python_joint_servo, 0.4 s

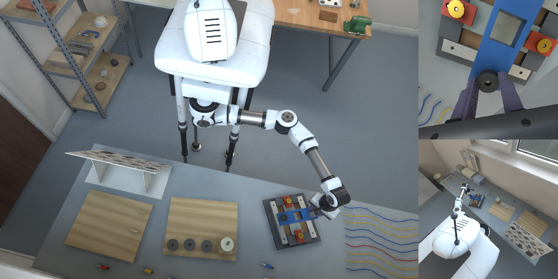R joints -98 97 95 66 82 88 65, 511 580 140, 0 0 -100, -54 -84 0, 30. Torso joints 672. Base. Camera 888 140 1284, -48 -8 -87, -22 98 3
arm.servo_j([-1.713, 1.688, 1.661, 1.159, 1.423, 1.534, 1.132])
arm.gripper.move(0.030)
torso.move(0.672)
base.move(0.000, 0.000, 0.000)

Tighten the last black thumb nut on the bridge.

arm.servo_j([-1.715, 1.668, 1.631, 1.160, 1.450, 1.549, 2.089])
arm.gripper.move(0.000)
